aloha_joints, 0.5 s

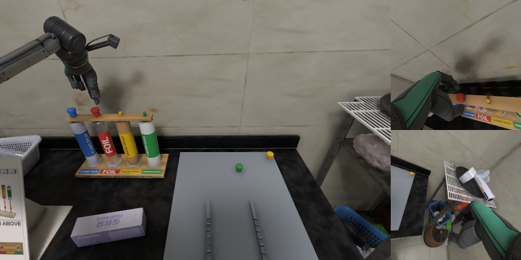R joints 29 98 -2 135 82 -78 54, 395 -301 1131, 0 0 -100, 99 -14 0, 11, tips 14 28 124, 15 65 125, 7 44 74, -10 41 66, -22 39 60. L joints 93 81 -72 87 57 -86 57, 496 584 1110, 0 1 -100, -58 -82 -1, 36, tips 15 -21 124, 24 -72 125, 6 -72 125, -10 -40 66, -22 -39 59. Torso joints 286. Base. Head 25 30. Camera 118 39 1360, 74 37 -56, 43 -90 -4
[1.625, 1.417, -1.261, 1.512, 0.993, -1.504, 0.986, 0.37, 0.015, -0.021, 0.124, 0.024, -0.072, 0.125, 0.006, -0.072, 0.125, -0.010, -0.040, 0.066, -0.022, -0.039, 0.059, 0.508, 1.703, -0.027, 2.361, 1.428, -1.367, 0.943, 0.12, 0.014, 0.028, 0.124, 0.015, 0.065, 0.125, 0.007, 0.044, 0.074, -0.010, 0.041, 0.066, -0.022, 0.039, 0.060, 0.286, 0.000, 0.000, 0.000, 0.441, 0.524]

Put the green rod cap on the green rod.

[1.667, 1.317, -1.350, 1.655, 1.082, -1.408, 0.920, 0.37, 0.015, -0.021, 0.124, 0.024, -0.072, 0.125, 0.006, -0.072, 0.125, -0.010, -0.040, 0.066, -0.021, -0.039, 0.059, 0.505, 1.703, -0.023, 2.362, 1.428, -1.368, 0.943, 0.12, 0.014, 0.028, 0.124, 0.015, 0.065, 0.126, 0.007, 0.044, 0.073, -0.010, 0.041, 0.065, -0.021, 0.039, 0.060, 0.286, 0.000, 0.000, 0.000, 0.442, 0.524]
